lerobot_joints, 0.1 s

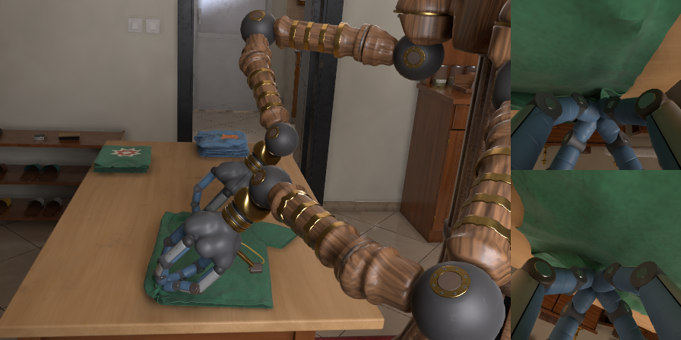R joints 33 98 -126 131 28 -76 45, 638 -125 43, 67 -4 -74, 23 96 15, 6, tips 0 -14 175, 7 -1 172, 2 11 173, -12 0 174. L joints 57 62 -104 123 19 -76 24, 709 161 37, 69 -5 -72, -47 73 -50, 3, tips 0 13 175, 7 2 172, 0 -10 174, -12 -1 174. Torso joints 248. Base. Camera 655 1064 584, -12 -94 -33, -99 10 5
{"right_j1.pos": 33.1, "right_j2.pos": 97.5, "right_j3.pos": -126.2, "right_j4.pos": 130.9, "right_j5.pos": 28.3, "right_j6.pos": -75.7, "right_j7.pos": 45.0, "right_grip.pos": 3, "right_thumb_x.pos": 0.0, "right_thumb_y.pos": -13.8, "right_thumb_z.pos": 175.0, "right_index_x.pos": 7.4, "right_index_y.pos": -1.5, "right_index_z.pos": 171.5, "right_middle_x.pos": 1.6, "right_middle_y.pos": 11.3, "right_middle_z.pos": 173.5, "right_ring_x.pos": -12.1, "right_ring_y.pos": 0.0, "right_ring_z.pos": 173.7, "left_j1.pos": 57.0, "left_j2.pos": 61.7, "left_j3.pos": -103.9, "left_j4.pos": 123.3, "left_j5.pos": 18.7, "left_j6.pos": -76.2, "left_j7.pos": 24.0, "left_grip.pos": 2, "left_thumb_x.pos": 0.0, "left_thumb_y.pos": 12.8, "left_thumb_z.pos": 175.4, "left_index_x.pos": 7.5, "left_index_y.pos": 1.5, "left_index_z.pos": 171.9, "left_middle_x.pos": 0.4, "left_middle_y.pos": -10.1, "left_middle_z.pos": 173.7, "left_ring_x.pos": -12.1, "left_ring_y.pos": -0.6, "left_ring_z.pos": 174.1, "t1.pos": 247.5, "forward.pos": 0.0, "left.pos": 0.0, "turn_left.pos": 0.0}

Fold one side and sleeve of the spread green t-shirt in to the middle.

{"right_j1.pos": 33.1, "right_j2.pos": 97.4, "right_j3.pos": -126.3, "right_j4.pos": 131.2, "right_j5.pos": 28.2, "right_j6.pos": -76.1, "right_j7.pos": 45.2, "right_grip.pos": 0, "right_thumb_x.pos": 0.0, "right_thumb_y.pos": 0.3, "right_thumb_z.pos": 165.8, "right_index_x.pos": -9.1, "right_index_y.pos": 0.0, "right_index_z.pos": 160.2, "right_middle_x.pos": -0.3, "right_middle_y.pos": -9.3, "right_middle_z.pos": 159.1, "right_ring_x.pos": 9.3, "right_ring_y.pos": -0.2, "right_ring_z.pos": 159.0, "left_j1.pos": 57.1, "left_j2.pos": 61.7, "left_j3.pos": -104.0, "left_j4.pos": 123.3, "left_j5.pos": 18.7, "left_j6.pos": -76.2, "left_j7.pos": 24.0, "left_grip.pos": 0, "left_thumb_x.pos": 0.0, "left_thumb_y.pos": -1.9, "left_thumb_z.pos": 165.9, "left_index_x.pos": -10.6, "left_index_y.pos": -0.4, "left_index_z.pos": 159.5, "left_middle_x.pos": 0.4, "left_middle_y.pos": 10.8, "left_middle_z.pos": 159.2, "left_ring_x.pos": 10.8, "left_ring_y.pos": 0.3, "left_ring_z.pos": 158.9, "t1.pos": 247.5, "forward.pos": 0.0, "left.pos": 0.0, "turn_left.pos": 0.0}
